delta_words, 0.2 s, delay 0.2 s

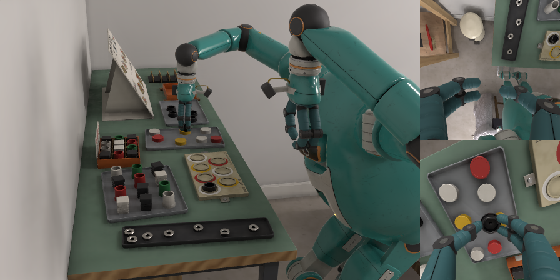R -69 588 1475, -1 100 0, -11 0 -99, 23, tips 0 -21 145, 12 20 147, -12 20 147. L 181 384 869, 0 100 0, -19 0 98, 29, tips 0 23 129, 12 -22 131, -12 -22 131. Base. Camera 651, 1 40 92, 100 -2 0

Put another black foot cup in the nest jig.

R right 24 near 100 tipaway 0 close 15t500515494i500487496m500487496 L right 0 close 1t500500500i500500500m500500500 B500500500
